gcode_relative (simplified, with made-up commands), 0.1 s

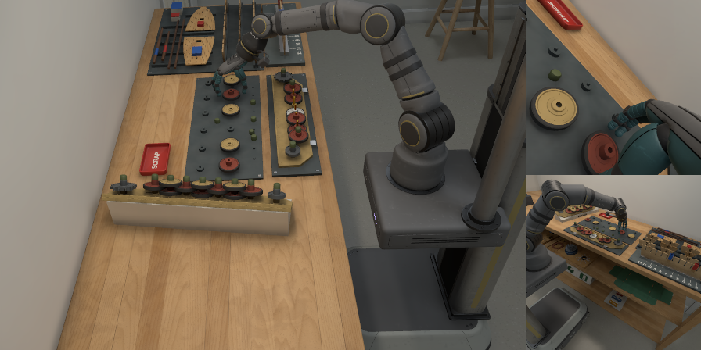R 543 -259 851, 0 0 -100, 100 2 0, 59, tips 13 3 105, 20 75 106, 6 75 105. Base. Camera 427 983 1673, 2 -73 -68, -100 0 -4

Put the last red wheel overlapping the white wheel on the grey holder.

G91 G1 X-14.0 Y12.3 Z9.4 A0.0 B0.0 C0.0 S59.7
